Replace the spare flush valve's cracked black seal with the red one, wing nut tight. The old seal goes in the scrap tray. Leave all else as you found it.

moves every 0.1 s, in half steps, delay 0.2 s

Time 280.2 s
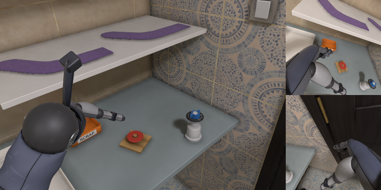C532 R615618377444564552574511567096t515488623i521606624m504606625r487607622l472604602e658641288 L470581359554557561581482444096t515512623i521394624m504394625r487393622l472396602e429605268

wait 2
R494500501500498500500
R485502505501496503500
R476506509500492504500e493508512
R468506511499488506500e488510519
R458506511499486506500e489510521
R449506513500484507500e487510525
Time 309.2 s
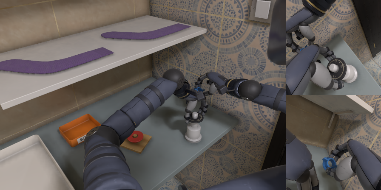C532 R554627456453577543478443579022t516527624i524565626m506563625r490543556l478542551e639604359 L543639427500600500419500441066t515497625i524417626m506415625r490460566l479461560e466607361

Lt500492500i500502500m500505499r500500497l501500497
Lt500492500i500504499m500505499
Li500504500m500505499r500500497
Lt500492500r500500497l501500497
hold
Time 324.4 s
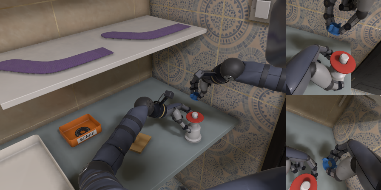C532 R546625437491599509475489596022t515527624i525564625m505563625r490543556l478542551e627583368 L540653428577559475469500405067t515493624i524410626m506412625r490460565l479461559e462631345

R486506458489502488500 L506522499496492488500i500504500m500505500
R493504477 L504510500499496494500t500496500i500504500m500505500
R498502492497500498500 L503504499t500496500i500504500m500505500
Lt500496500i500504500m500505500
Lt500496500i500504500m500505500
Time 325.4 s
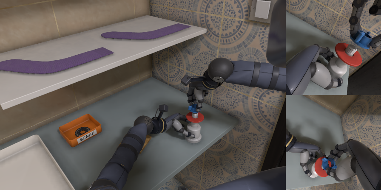C532 R543627427500600500476500597022t516526625i525564625m507563625r490543556l478542551e623580370 L542658428584550479476500403052t515489625i524423626m506421625r490460566l479461559e465636341

R498500499 Lt501484498i499507499m500508498r500500498l500499499
Lt502472495i499512498m500513497r500500497l501500497
Lt502468493i499516497m500514496
R502502501 Lr500500497l501500497
R502506501 Lt502468492i498518496m499516496r500500497l501500497
R503512502 L500500500
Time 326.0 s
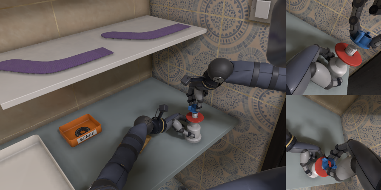C532 R543627427500600500476500597022t516526625i525564625m507563625r490543556l478542551e623581370 L542658428584550479476500403047t515485624i524424626m506423625r490460564l479461557e465636341

R503520502 L500502500r500500497l500500498
R502522501
R500520500 Lr500500497l500499498
R500516500t502517496i497490497m499494498 L500504500
R500510500t501500500i500499500m500499500
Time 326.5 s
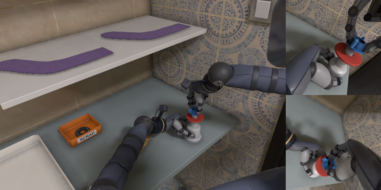C532 R543632427500600500476500597022t516526625i525564625m507563625r490543556l478542551e623583369 L542658428584550479476500403046t515485624i524424626m506423625r491460559l479461553e465636341

R500508500t500499500i500501500m500501500 Lt502467492r499499499l500499499
Rt500498500i501503500m501503500
Rt500497499i500503499m500504499
Rt499493499i499507499m500509499r500499502l500499501 Lr500499499l500499499
Rt499487499i499516499m499518499r500496504l501498505
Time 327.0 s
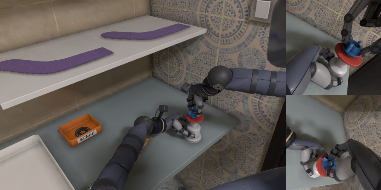C532 R544633427500600500476500597028t517524625i526567625m507566626r490543556l478542551e623584369 L542658428584549479476500403046t516486624i524424625m506424625r490459557l479459552e465636341

Rt499488500i499515500m499517500r500499505l500498503
Rm499510500r500497505l501498505 Lr500498499
Rt500497500r500500506l500500503
Rl500500503
R493500503i499500500m500499500l500500502
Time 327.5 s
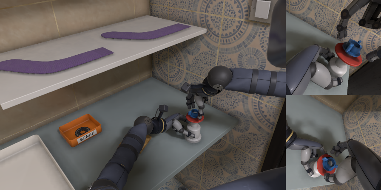C532 R543633427500600500476500597059t515510624i525583625m506584625r490540562l478540556e623584369 L542658428584549479476500403046t516486624i524424625m506424625r490457556l478458551e465636341

R479500511502498501500r500500502
R468498518l501500501
R462498519504498500500l501500501
R466498528508498503500
R477498545510498504500
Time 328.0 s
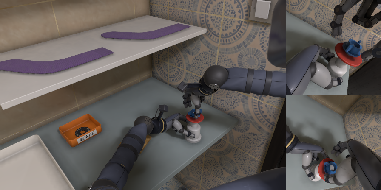C532 R538633430500600501475499597059t515510624i524584625m506583625r490540566l478540558e617584371 L542658428584549479476500403046t516486624i524424625m506424625r490457556l478458551e465636341

R498498553511496502500
R526500549509496501500t500503500 L501504498
R547502531503496502500
R559502504497496501500t497504500
R555504475494496499500
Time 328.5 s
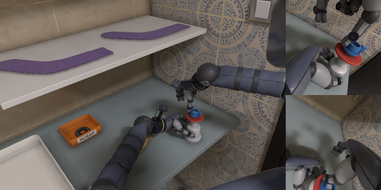C532 R538633442498600508472492596060t518509624i524584625m506583625r490540566l479540559e616585371 L542658428584549479475500403046t516485624i524424626m506424625r490457556l478458551e465636341

R534506453490496496500t496500500 Lt500467492m500515496
R503506443490496496500t496497501i500500501e523504493
R472504447492496497500t498495501
R450504467
R439502495502496501500t501495500
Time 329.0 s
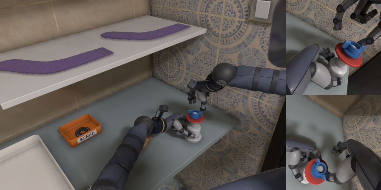C532 R545634432499600502468498595055t513514624i524584625m506583625r490540566l479540559e624585369 L542658428584550479475500403046t515486624i524424626m506424625r490457556l478458551e465636341

R446498523506496501500t503496500
R466498547510496504500
R495498558511496505500t505501500
R528500553508498503500t503504500
R549500535503498502500t501506500
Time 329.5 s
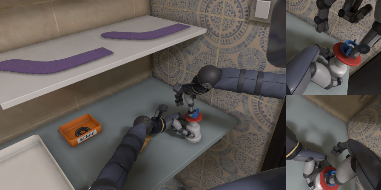C532 R533634436498600506465494593064t514504625i524584626m506583625r490540566l479540559e614585371 L542658428584549479476500403046t516485624i524424626m506423625r490457556l478458551e465636341

R560502506498496499500t498505500
R556504478493496496500t497504500
R537506452490496496500t496500499
R505508442490496496500t496497499
R474506446492496497500t497495500
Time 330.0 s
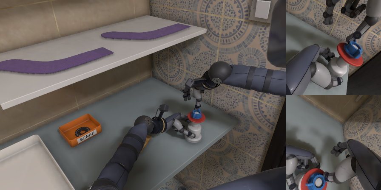C532 R546634437498600504462496592053t516515624i524584626m506583625r490540566l479540559e625585369 L542658428584550479475500403046t515486624i524424626m507424625r490457556l478458551e465636341

R451502465497496498500t499495500
R439500493502496501500t501495500
R444500522507496504500t502496500
R464498546510496504500t503498501
R493498557510496504500t504501501
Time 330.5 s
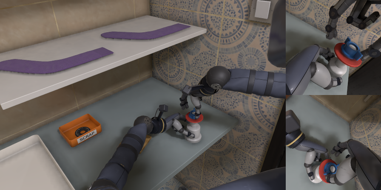C532 R535635430499600502459497591060t511509624i524584626m506583625r490540566l479540559e618585371 L542658428584549479476500403046t515485624i524424625m507423625r490457556l478458551e465636341

R523498554507498504500t503504501
R548500537503498502500t501507500
R563504508498496499500t498506500
R558506479493496496500t496504500
R537506455490496494500
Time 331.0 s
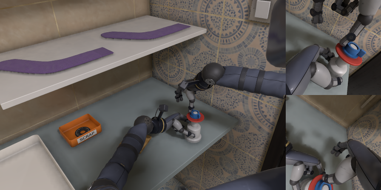C532 R539634442496600508456492589058t519510625i524584626m506583625r490540566l479540559e620586370 L542658428584549479475500403047t516485624i524424626m506423625r490457556l478458551e465636341

R507506443490496496500t496497500
R475506445492496497500t498495500
R456504461497496498500t499494500
R450500486502496501500t501495500
R457498504503498502500t503496500
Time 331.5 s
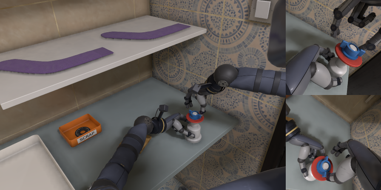C532 R540635428500600501452499588056t512512624i524584626m506583625r490540566l479540559e624585369 L542658428584550479475500403046t515485624i524424626m507423625r490457556l478458551e465636341

R471500513503498502500
R489500507t504500500
R509500489498500499500t504502500
R524500480497500498500 Lt502467492
R539500486497500498500t501502500
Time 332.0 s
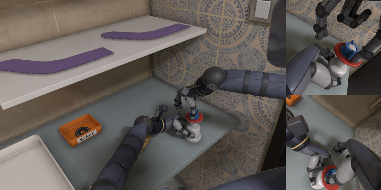C532 R535635428499600502450498587061t515508624i524584626m506583625r490540566l479540559e620585370 L542658428584549479475500403046t515485624i524424626m506424625r490457556l478458551e465636341

R541502495t499506500i500496499m500495500
R528502501
R514500504498500499500t499505500i500495500m500495500
Rt500504500i500495500m500495500
Rt500504500m500495500
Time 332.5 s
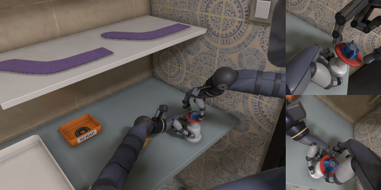C532 R543636427500600500450500587050t515514624i524580625m506579625r490540566l479540559e627585368 L542658428584550479476500403046t516485624i524424626m506424625r490457556l478458551e465636341

Rt500504500i500495500m500495500
Rt500504500i500496500m500495500
Rt500504500i500496500m500495500
Rt500504500i500496500m500495500
Rt500504500i500496500m500495500
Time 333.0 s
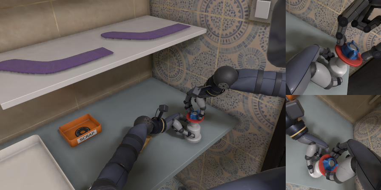C532 R543635427500600500450500587039t515519624i524573625m506572625r490540566l479540559e627585368 L542658428584550479476500403046t516485624i524424626m506424625r490457556l478458551e465636341

Rt500504500i500496500m500495500
Rt500504500i500496500m500495500
Rt500504500i500496500m500501500
Rt500505500i500496500
Rt499500500i500496500
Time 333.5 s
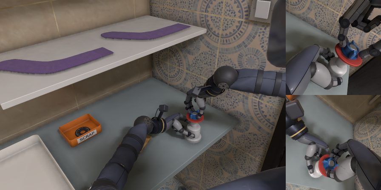C532 R543635427500600500450500587028t515524624i524567625m506566626r490540566l479540559e627585368 L542658428584549479476500403046t516485624i524424626m506424625r490457556l478458551e465636341

R500502500500508500500t500506499i500498500m500495499r500500499
R500502500500526500500t502520494i499491497m500488496r500500497l500500499
R500500500500540500500t503528491i498488496m499486495l500500497
R500500500500550500500i498488496r500500497
R500500500500556500500t504527490i498487495m499486494r500500497e463502510
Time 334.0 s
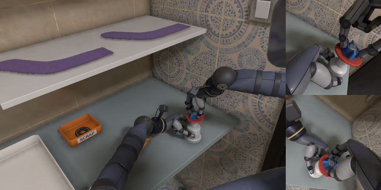C532 R543636427500600500462500593024t514527624i524565625m506566625r490540565l479540558e625585369 L542658428584550479476500403046t516485624i524424626m506424625r490457556l478458551e465636341

R500500500500558500500r500500497l501501498
R500500500500560500500r500500497l501501498
R500500500500560500500t504528489i498486495m500485494r500500497l501501498
R500500500498558499500l500500498
R500500500498558499500r500501497l500500498
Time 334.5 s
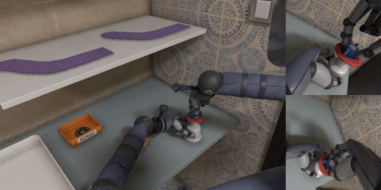C532 R543636427499600500522500598022t515528624i524565625m506566625r490540560l479541554e613585372 L542658428584549479475500403046t516485624i524424626m506424625r490457556l478458551e465636341

R500498500500558500500t504529488i497485495l500500498
R500498500501558498500t506533486i496484494m500482492
R500500500499552497500t508534485i496483494r499501499l500501499
R500500500498540499500t510534485i497484494m499480491l500501499
R500500500500526500500i497485495r500501499e475490499
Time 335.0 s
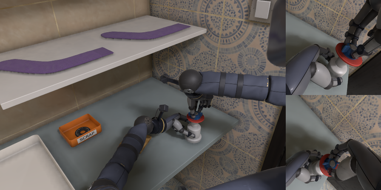C532 R543636427500600500565500576022t510528623i524563624m507567625r490541557l479541552e598585372 L542658428584549478475500403046t515485624i524424626m507423625r490457556l478458551e465636341

R501500498500514500500t514534485r500501499
hold
hold
Rt515534485r500501500
R502500501500498500500t509520494i498492498m500488496
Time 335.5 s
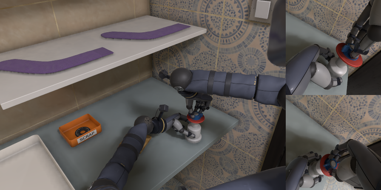C532 R543635427500600500577500564021t509529623i524563624m506567625r490542556l478542551e594584372 L542658427584549478475500403046t515485624i524424626m507423625r490457556l478458551e465636341

R502500501500496500500t500502500i500499500m500499500r500499500 Lt504467492
R502500501500494500500t499499500i500501500m500501500r500499500
R500502500499488502500t499498500i500502500m500502500
R500502500497482501500t500497499i500504499m500503499 Lt501481497i499510498m499509498
R503500499498478499500t502492500i500508500m500506500r500500502l500499501 Lt499498500i500501500m500501500
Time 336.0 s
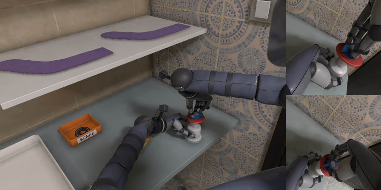C532 R543635427500600501574500567025t509527624i524564625m506569626r490542556l478542551e596584372 L542658427584549478475500403047t516486625i524424626m507424625r490457556l478458551e465636341

R503494499500478500500t504485500i500518500m500514499r500500504l500498504 Lt499501500i500499500m500499500
R500482500500480500500t505486501i499517501m500512500r500499503l500499503 Lt499502500i500497500m500497500
R501468494504482500500i499510501r500499506l501499505 L497502501t499503500i500496500m500496500
R506452483510484499500l500500503 L489498503t499505500i500493500m500493500r500501502l500501501
R518442467520484498500t501499500r500500504l500500503 L480492506t499512499i500486500m500486500r500502504l500501503
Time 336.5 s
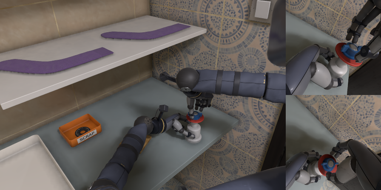C532 R543632426500600501559499581057t513511624i524584625m506583625r490541560l478540555e602581373 L542659428584550479475500403053t516489625i524421626m507421625r490457556l478458551e465636341

R529436442534480498500t501500500r500500502l500500502e574456491 L466486509t500512500i499486500m500487500r500501503l500501503
R538436427543476499500r500500502e583440483 L453482511501500506500t500508500r500501506l501501506
R543438419548474499500e580420474 L442476514505500515500l500500504
R541448422544474501500l501500501e569416468 L436470517508500526500l500500503
R532460437534478502500r500500501e547434470 L438466516509500534500t500499500r500500502l500500502
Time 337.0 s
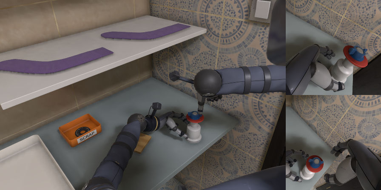C532 R550616414499595530543473586058t515510624i524583626m506584625r490540565l478540558e622566369 L533655430583552479476500403080t515501625i524406626m507406625r490459561l479460556e459633342

R521474462521484501500e528454477 L449470513508500533500r500500502
R511488483510492499500l500499501e510468487 L465480511506500525500
R503496495e499480494 L480490506502500515500r500500502
R500500500500500500500 L492496502l500501501
R500500500
